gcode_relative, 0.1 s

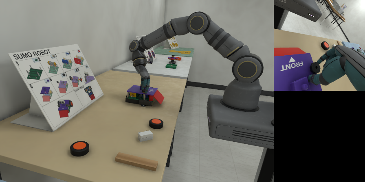R 476 -20 81, 0 1 -100, -57 82 1, 22, tips 12 15 105, 13 63 105, 5 36 62. Base. Camera 263 868 378, 26 -91 -32, -96 -29 5

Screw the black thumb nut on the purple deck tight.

G91 G1 X0.0 Y0.0 Z0.0 A0.0 B0.0 C0.6 S21.5
M100 (thumb) -0.2 0.9 0.0
